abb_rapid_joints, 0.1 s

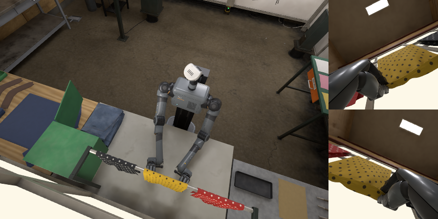R joints 51 -1 -21 32 25 70 -6, 772 -37 1077, 89 30 34, -33 -11 94, 0, tips 17 37 124, 24 49 124, 6 49 125, -13 47 121. L joints 37 9 -17 53 25 62 -8, 758 159 1073, 93 -17 34, 33 -7 -94, 0, tips 17 -38 124, 24 -50 125, 6 -49 125, -13 -48 121. Torso joints 644. Base. Camera 922 53 2290, -49 -15 -86, -37 93 5
T_ROB_R: MoveAbsJ [50.6,-1.2,-21.5,31.7,24.5,70.2,-5.9], vmax, fine, tool0;
T_ROB_R: g_MoveTo 0.0;
T_ROB_R: Set_thumb [17.3,37.3,123.7];
T_ROB_R: Set_index [23.7,49.2,124.5];
T_ROB_R: Set_middle [5.6,49.4,125.4];
T_ROB_R: Set_ring [-12.6,47.1,121.2];
T_ROB_L: MoveAbsJ [36.5,8.5,-16.6,53.0,24.6,62.2,-8.1], vmax, fine, tool0;
T_ROB_L: g_MoveTo 0.0;
T_ROB_L: Set_thumb [16.6,-38.4,123.5];
T_ROB_L: Set_index [23.7,-50.0,124.8];
T_ROB_L: Set_middle [5.6,-48.7,125.2];
T_ROB_L: Set_ring [-12.6,-47.9,121.4];
Set_torso [644.0];
Set_base [0.0,0.0,0.0];

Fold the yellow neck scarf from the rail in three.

T_ROB_R: MoveAbsJ [50.0,-1.1,-21.3,32.7,24.2,69.8,-6.1], vmax, fine, tool0;
T_ROB_R: Set_thumb [23.0,77.9,100.6];
T_ROB_R: Set_index [21.7,24.9,110.8];
T_ROB_R: Set_middle [5.6,35.5,116.9];
T_ROB_R: Set_ring [-13.0,47.0,121.2];
T_ROB_L: MoveAbsJ [36.3,8.5,-16.6,53.3,24.5,62.1,-8.1], vmax, fine, tool0;
T_ROB_L: Set_thumb [22.5,-78.0,100.7];
T_ROB_L: Set_index [21.8,-25.2,111.1];
T_ROB_L: Set_middle [5.6,-35.3,117.3];
T_ROB_L: Set_ring [-12.2,-47.9,121.3];
